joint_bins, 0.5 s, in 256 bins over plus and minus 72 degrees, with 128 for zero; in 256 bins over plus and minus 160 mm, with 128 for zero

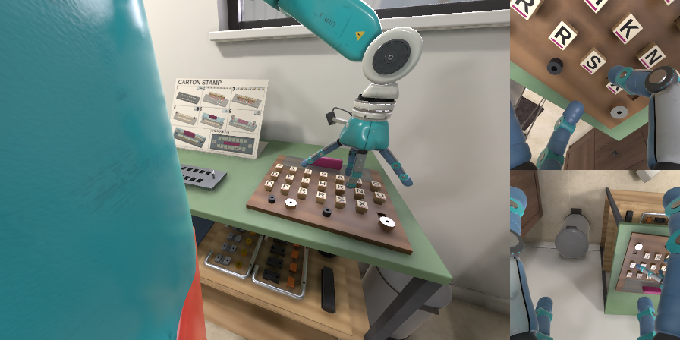R joints 99 38 -51 83 101 -116 -19, 450 -108 410, -1 0 -100, 0 100 0, 126, tips 0 -73 123, 72 0 123, 0 72 123, -72 0 123. L joints 92 56 -108 103 -84 58 98, 453 244 94, 0 0 -100, 80 60 0, 34, tips 0 24 123, 97 0 108, 0 -23 123, -97 0 108. Torso joints 472. Base. Head 60 30. Camera 122 78 291, 43 75 -50, 87 -50 0

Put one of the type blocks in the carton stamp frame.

128 128 128 128 128 128 128 255 128 128 128 128 128 128 128 128 128 128 128 128 122 125 126 125 122 123 131 70 128 128 128 128 128 128 128 128 128 128 128 128 128 128 128 128 128 128
